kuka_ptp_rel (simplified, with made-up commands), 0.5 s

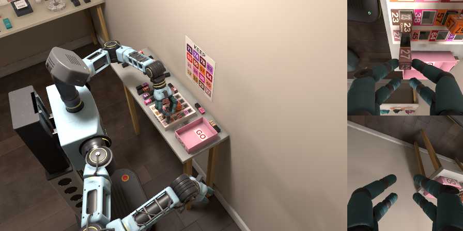R joints 88 114 -76 122 107 -74 -110, 374 -433 186, 41 22 -88, -48 88 0, 27, tips 19 -22 131, 19 21 131, -19 21 131, -19 -21 131. L joints 79 39 -76 112 90 -73 -102, 436 11 131, 6 -45 -89, 99 12 0, 17, tips 19 17 131, 19 -17 131, -19 -15 130, -19 15 130. Torso joints 585. Base. Camera 123 -836 1228, 23 58 -78, 91 -42 -4

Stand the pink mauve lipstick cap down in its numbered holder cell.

R: GRIP(26.9)
L: PTP_REL {A1 -3.30, A2 -0.16, A3 -2.12, A4 -0.49, A5 -3.61, A6 3.01, A7 -0.88}
L: GRIP(2.6)
